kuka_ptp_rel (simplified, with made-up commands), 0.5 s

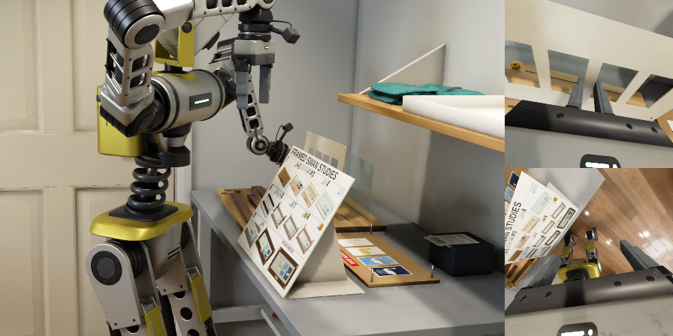R joints 147 43 -107 114 -44 97 -113, 303 -157 435, 0 0 -100, 0 -100 0, 110. L joints 36 116 -112 109 -65 -54 -2, 211 652 143, 78 51 -35, 56 -83 4, 19. Torso joints 452. Base. Camera 843 -1549 600, -35 91 -20, 93 37 3

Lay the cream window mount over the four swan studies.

L: PTP_REL {A1 -4.89, A2 8.49, A3 12.76, A4 2.50, A5 -0.65, A6 29.37, A7 9.64}
L: GRIP(10.6)
